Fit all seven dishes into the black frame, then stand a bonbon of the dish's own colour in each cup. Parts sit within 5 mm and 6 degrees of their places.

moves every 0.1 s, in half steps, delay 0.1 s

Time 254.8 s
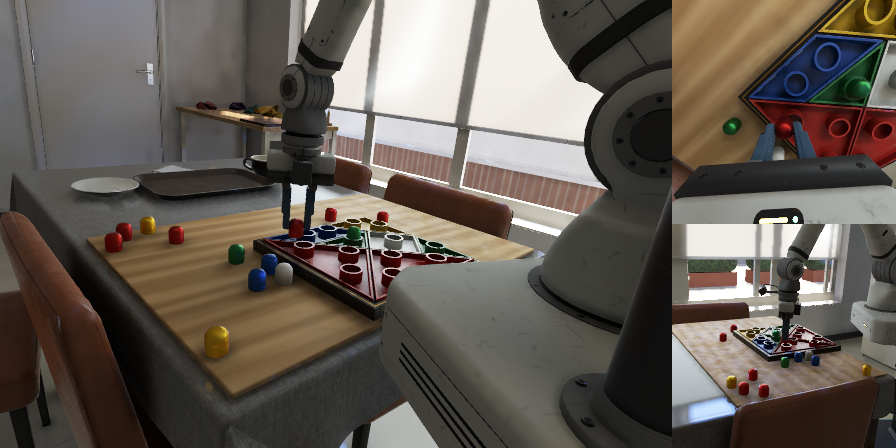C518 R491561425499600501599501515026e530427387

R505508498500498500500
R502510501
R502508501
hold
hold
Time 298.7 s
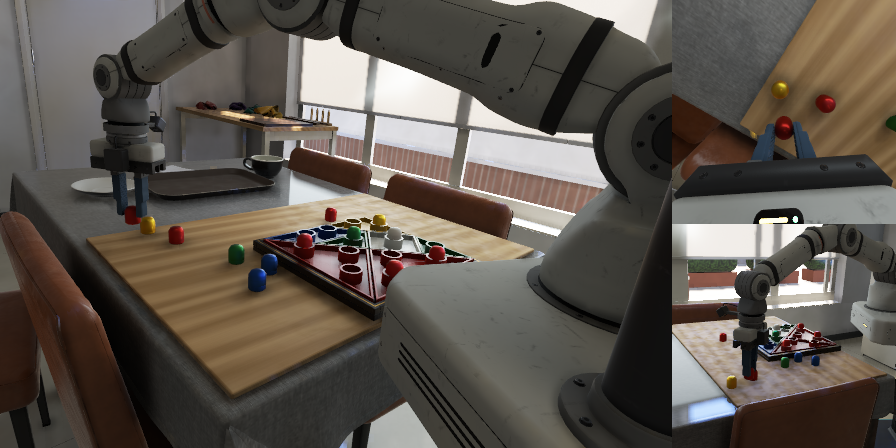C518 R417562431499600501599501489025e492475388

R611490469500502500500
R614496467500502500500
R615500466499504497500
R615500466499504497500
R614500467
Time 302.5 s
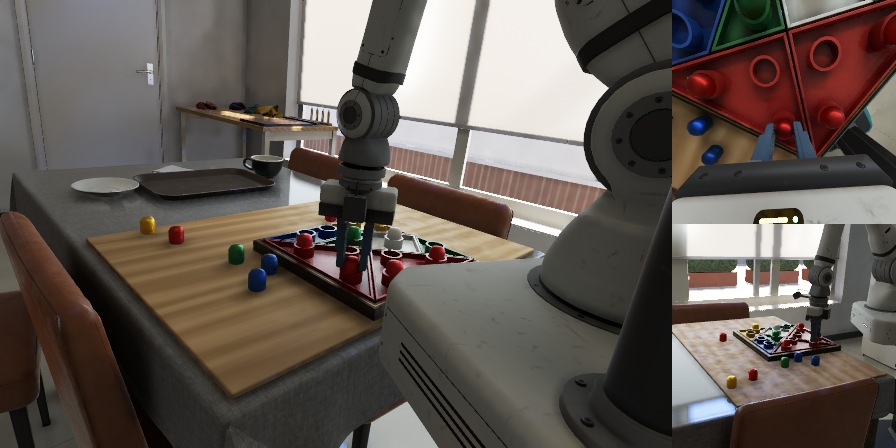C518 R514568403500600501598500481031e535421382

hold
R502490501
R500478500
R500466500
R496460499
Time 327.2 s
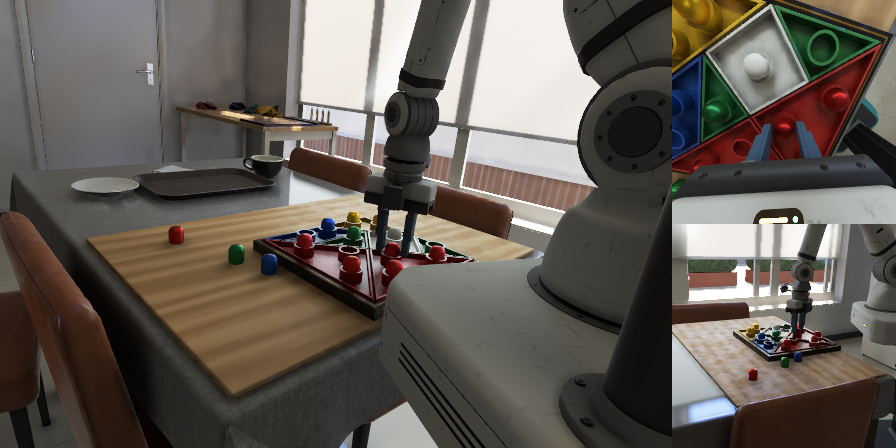C518 R532567423500600501590501457034e548422393

R494460498
R481468495500500500504
R455484489
R425496483
R401500478
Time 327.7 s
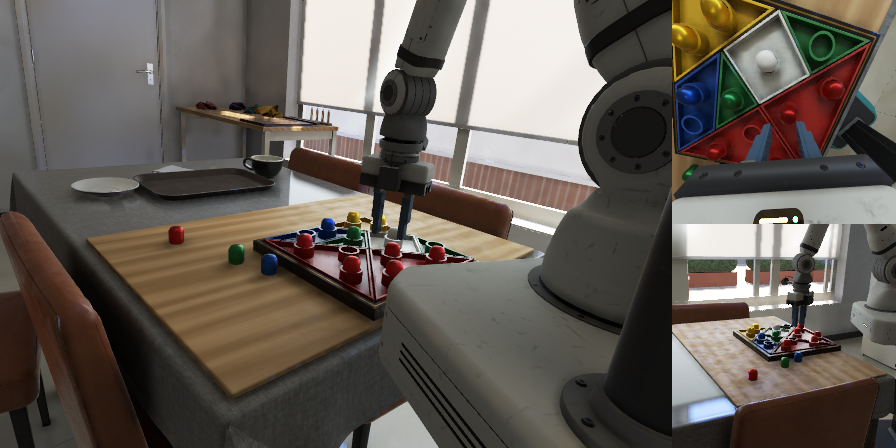C518 R528560421500600501590501457038e549418386

R388500473
R382500473
R380500472
R380500472
R392500475
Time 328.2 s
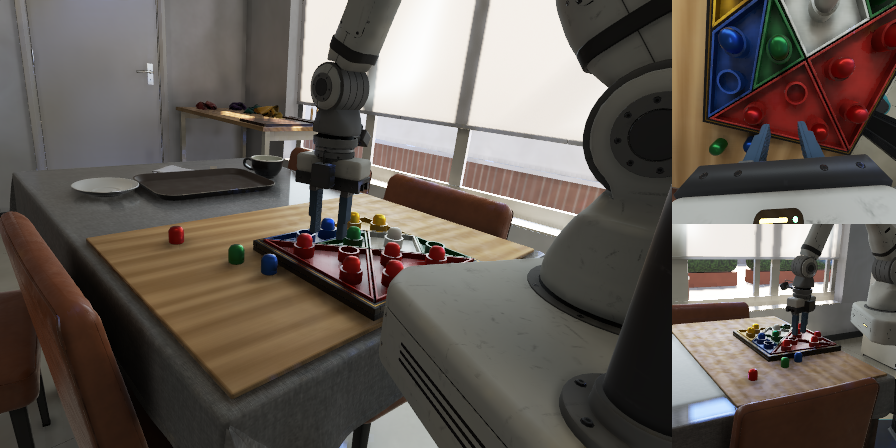C518 R500560415500600501590500457038e535422381

R409500479
R437508486
R466522493
R488530497
R496528500
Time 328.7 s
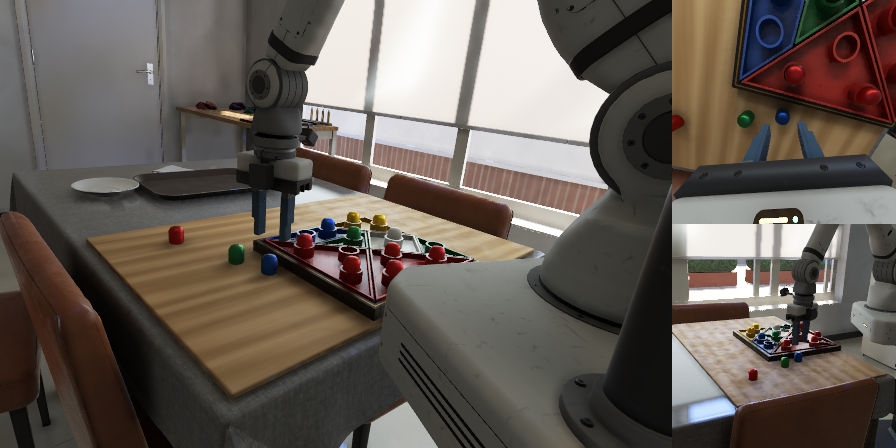C518 R480562410500600501590500457038e524427379

R498518499
hold
hold
hold
hold
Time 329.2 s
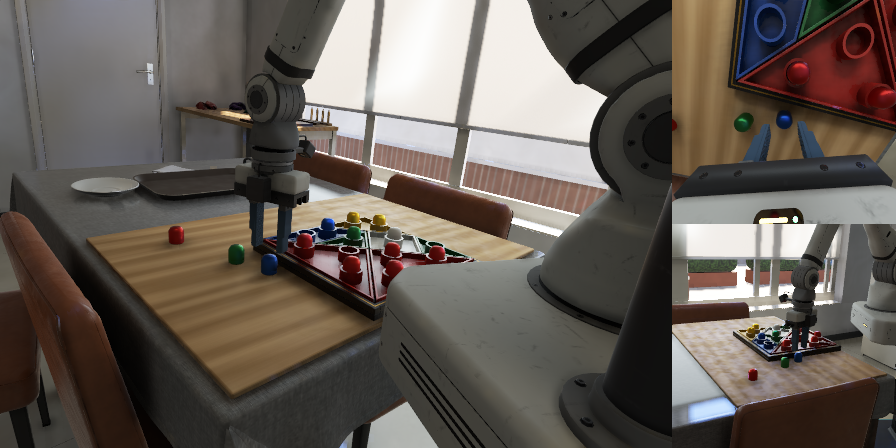C518 R480566410500600501590501457038e521429381

hold
R502508501
R502518501
R500528500
R499530502
R500526500
R500518500
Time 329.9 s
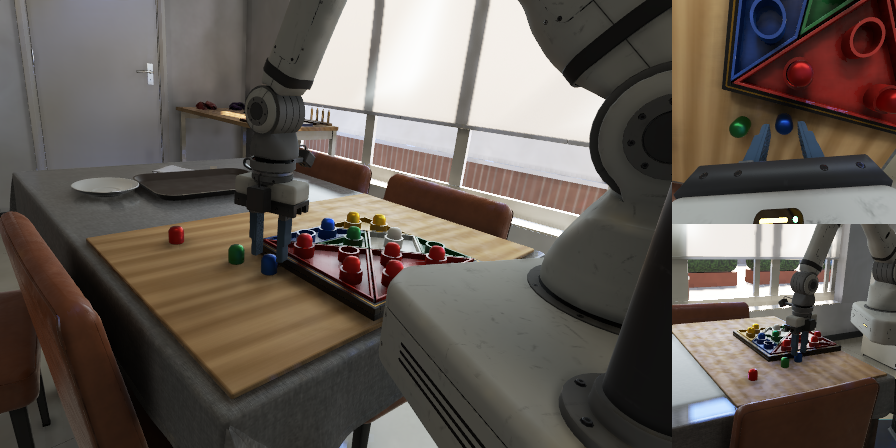C518 R480571410500600501590501457038e519432382

hold
R500502500
hold
R500500500500502500485
hold
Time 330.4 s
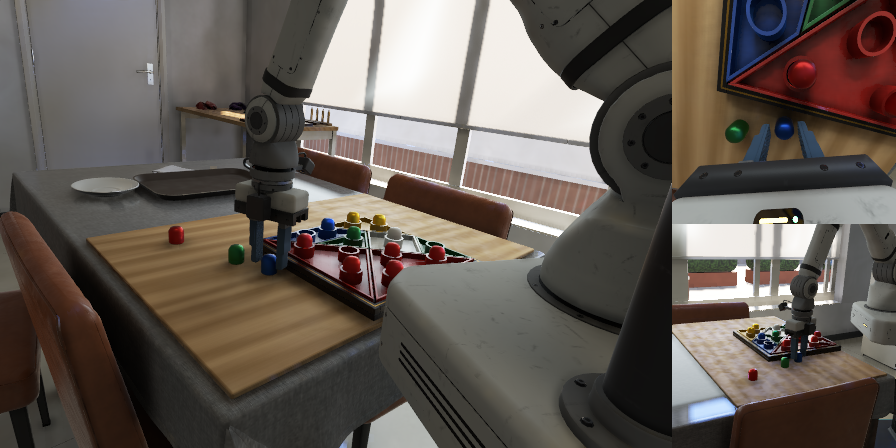C518 R480573410500600501590501456036e518434383

R500500500500500500500
hold
hold
hold
R502486501
R503470503
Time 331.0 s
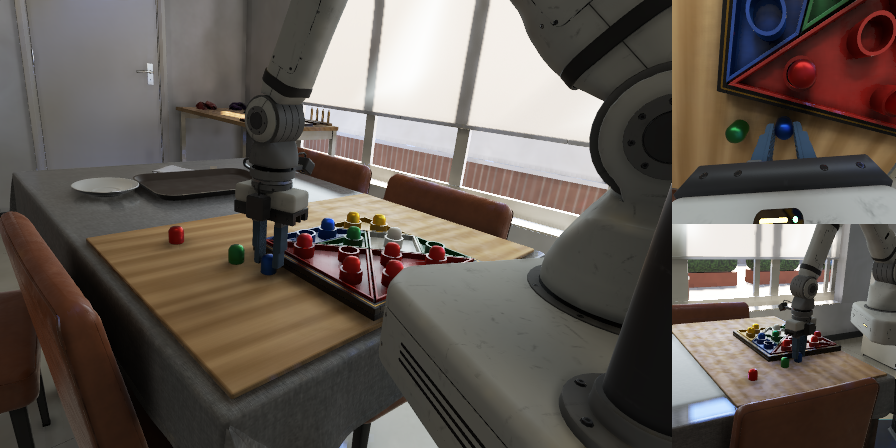C518 R480573410500600501590501456025e518434383

R507446516
R513432533
R526432560
R537446581
R542470596
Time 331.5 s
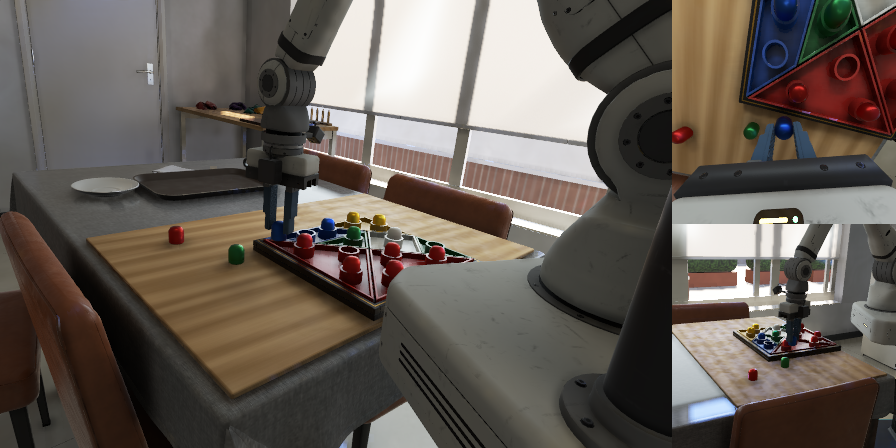C518 R484559419499600501590501456025e526427382

R541488598
R535502580
R526506560
R515520534
R507530516
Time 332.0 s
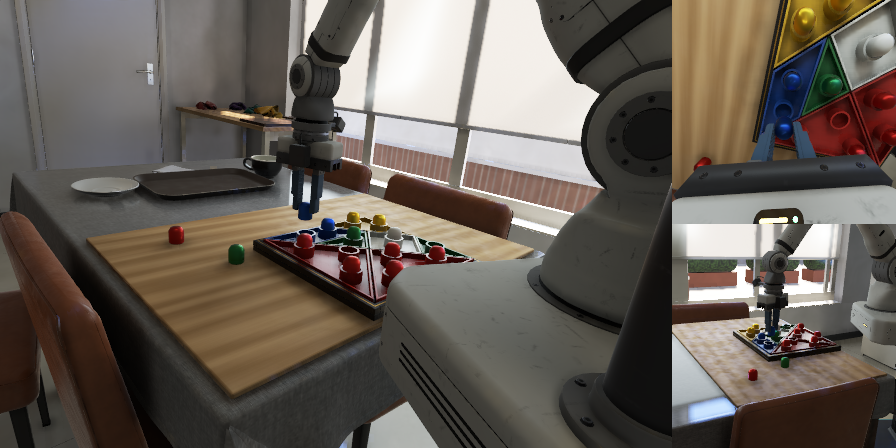C518 R493557439499600500590501456025e533429392

R501532503
R500522500
hold
R500504500
hold
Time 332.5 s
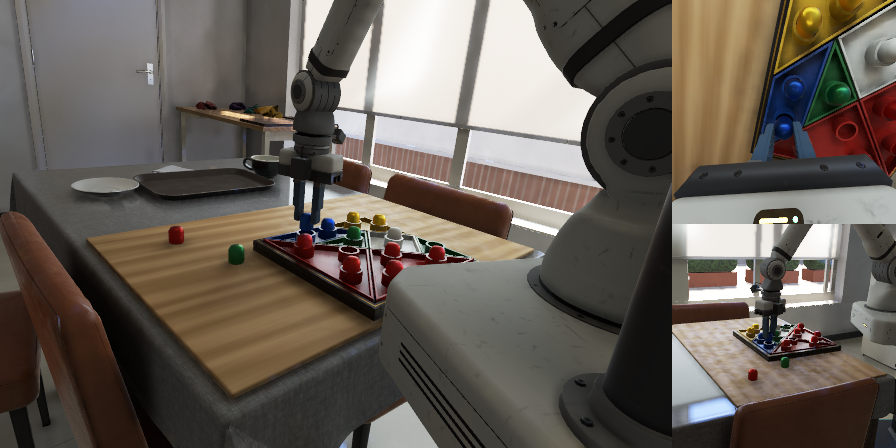C518 R493563440500600501590501456025e531432395

R501500498
hold
hold
hold
R500504500
R502508501
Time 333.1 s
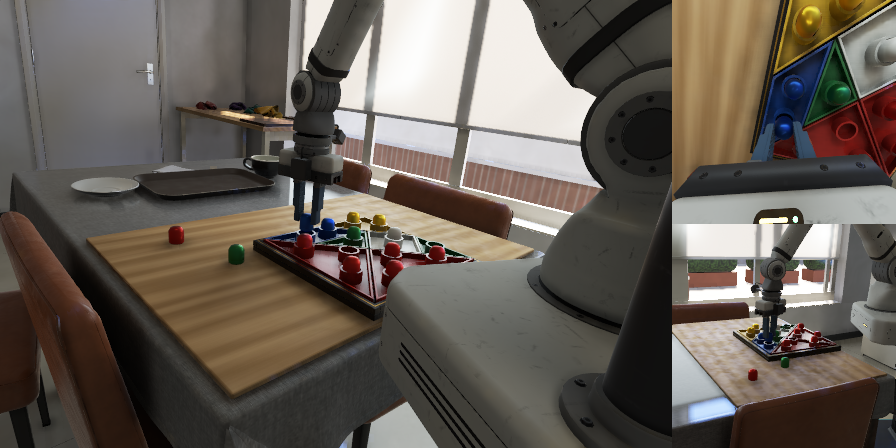C518 R493563440500600501590501456025e531432395

R502514501
R500518500
R501518498
R500514500
R500508500
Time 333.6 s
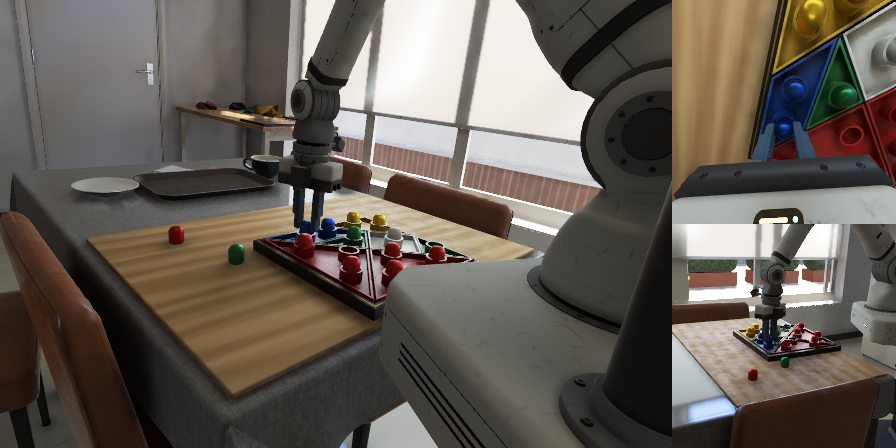C518 R493567440500600501590501456025e530434397

hold
hold
R501500498500500500509
hold
hold
hold
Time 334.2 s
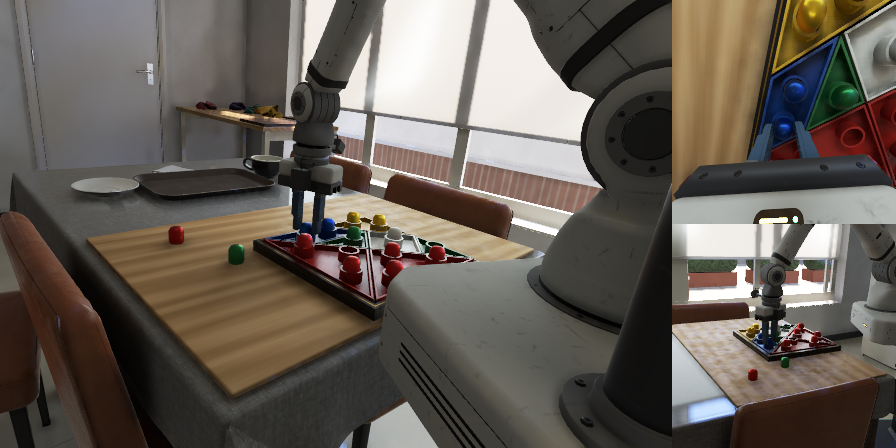C518 R493567440500600501590501456034e529435397

R500498500
R500486500
R500472500
R496462500
R486460499500500500504
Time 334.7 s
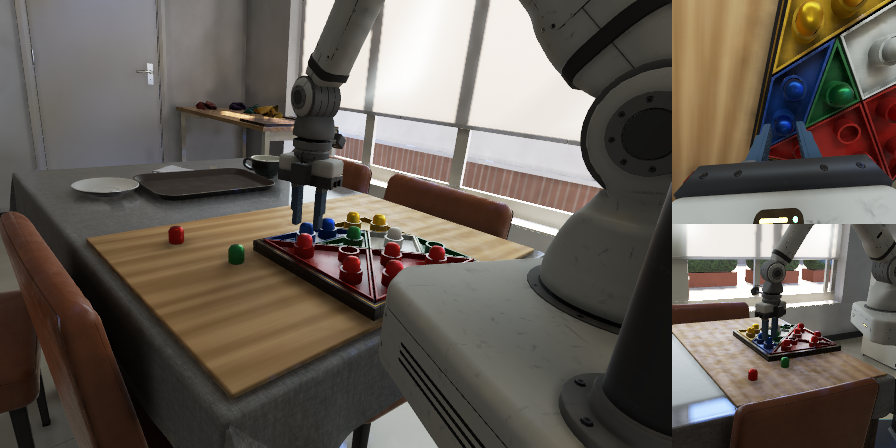C518 R493564440500600501590501456034e530433396

R463472496
R438488493
R412500493
R396502491
R388500490
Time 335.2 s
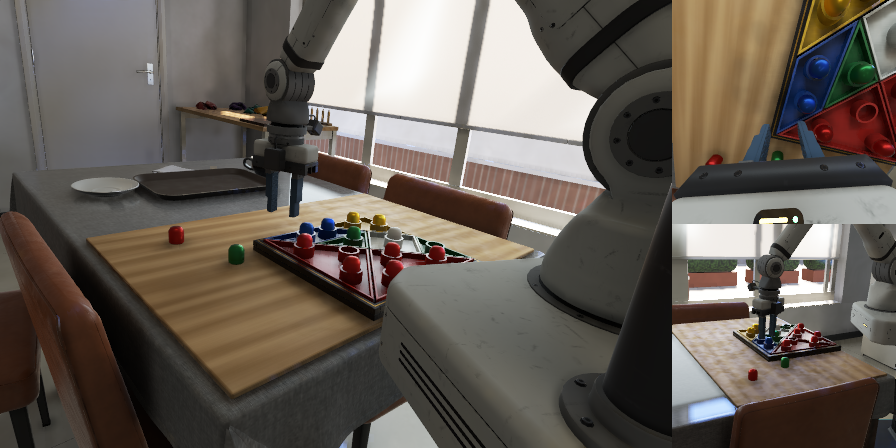C518 R479559439500600501590500456038e526433393

R387500488
R387500488
R388500490
R390500491
R394500491
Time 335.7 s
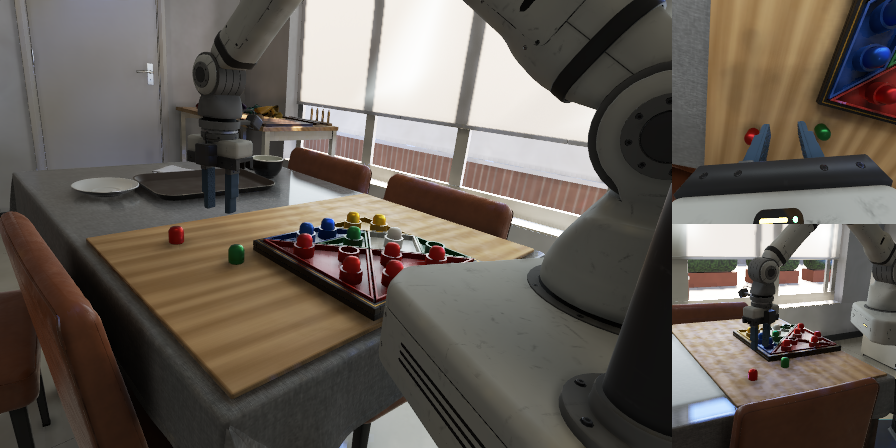C518 R450559436500600501590500456038e512445391

R411500491
R436504494
R465518497
R484530498
R496530499
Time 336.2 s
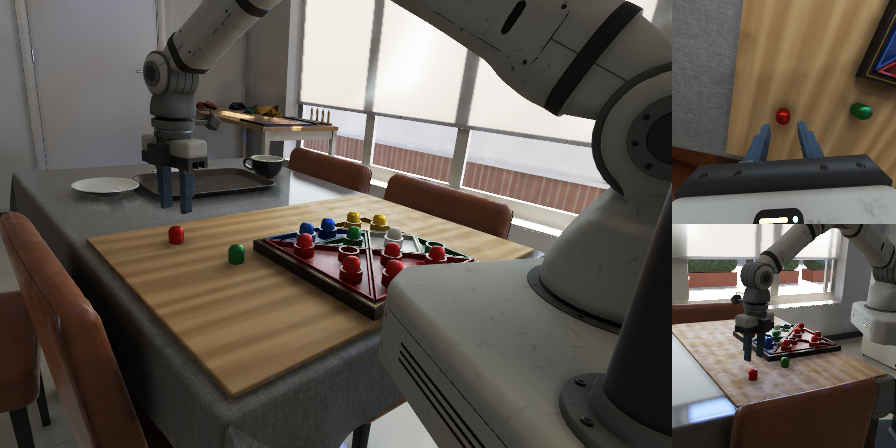C518 R433561434500600501590500456038e502457390

R500520500
R502510501
hold
hold
hold
hold
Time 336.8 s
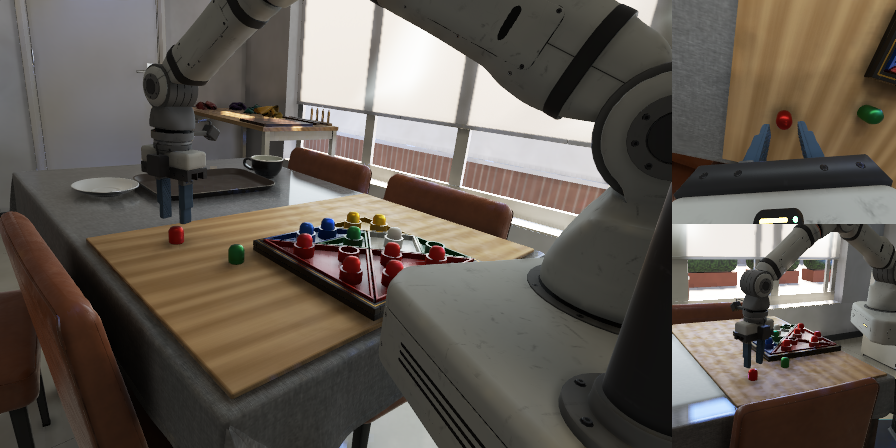C518 R433565434500600501590501456038e500460391

R500508500
R500518500
R500528500
R500530500
R500526500
R500520500
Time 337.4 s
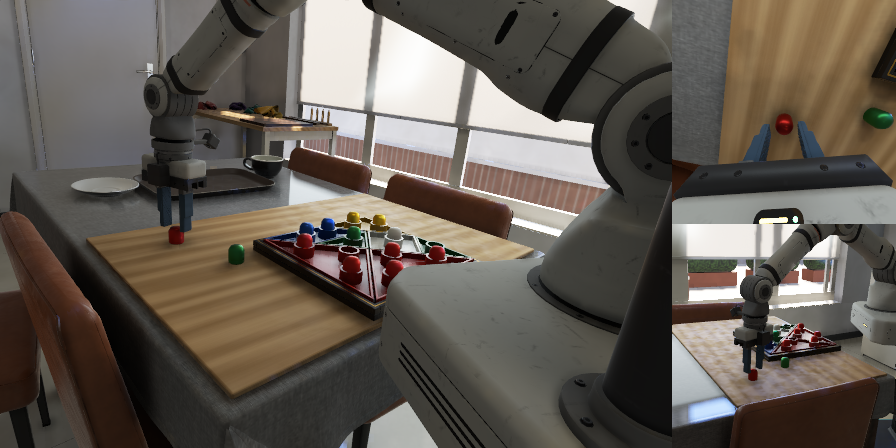C518 R433570434500600501590501456038e499463391

hold
hold
hold
R500500500500500500484
hold
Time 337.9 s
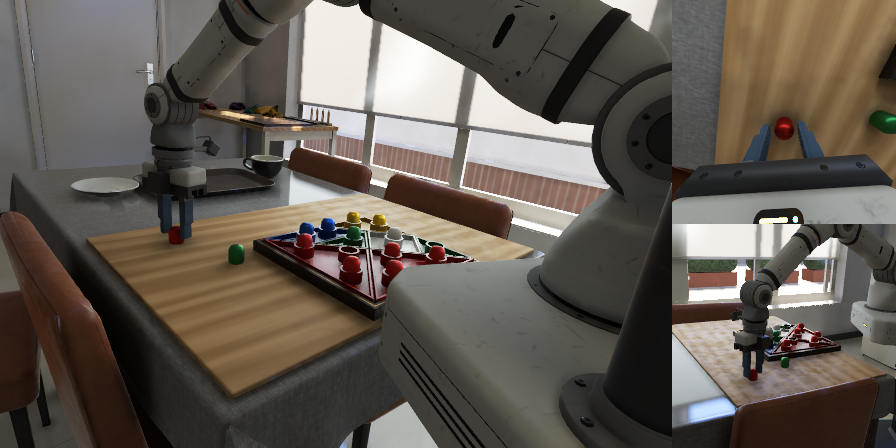C518 R433573434500600501590501456038e499464392

hold
hold
hold
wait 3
R503486499
R508470497
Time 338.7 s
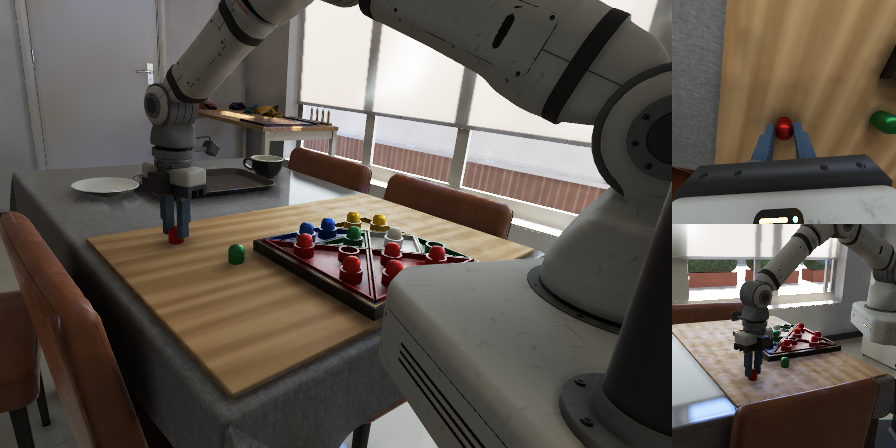C518 R433573435500600501590501456026e499464392

R527446496
R550432492
R577428490
R598440485
R612464484
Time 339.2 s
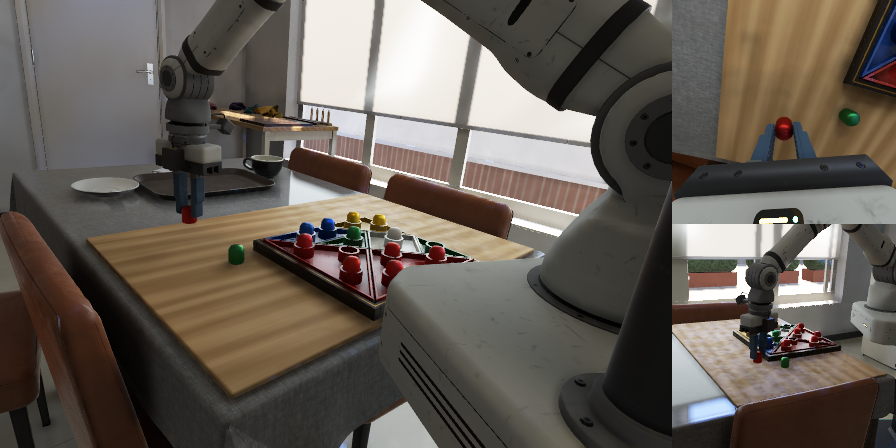C518 R442560433499600501590501456026e506450389

R614484483
R614498483
R612500484
R614500484
R614498484
